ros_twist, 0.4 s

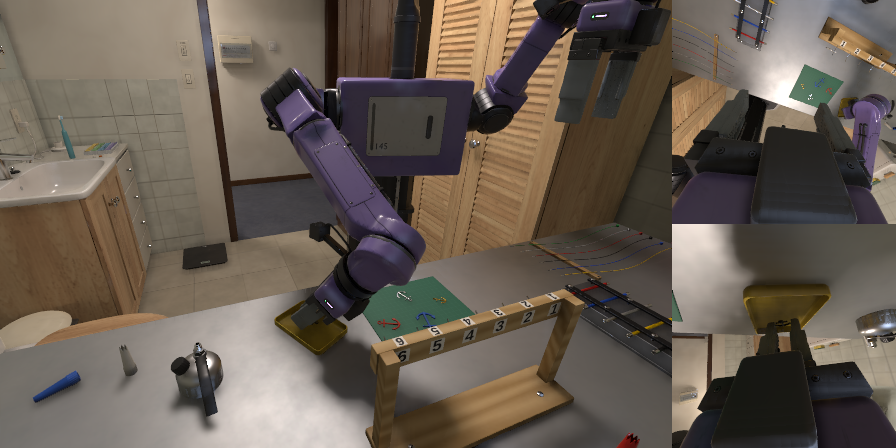R 549 -258 26, -33 -56 -76, 86 -51 0, 20. L 543 137 353, 0 0 -100, 47 -88 0, 94. Camera 997 -242 406, -90 7 -43, 7 100 1

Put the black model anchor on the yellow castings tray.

right_twist: {linear: {x: 0.002, y: 0.000, z: -0.003}, angular: {x: 0.00, y: 0.00, z: 0.00}}
right_gripper: {position: 0.031}
left_twist: {linear: {x: 0.000, y: 0.000, z: 0.000}, angular: {x: 0.00, y: 0.00, z: 0.00}}
left_gripper: {position: 0.094}
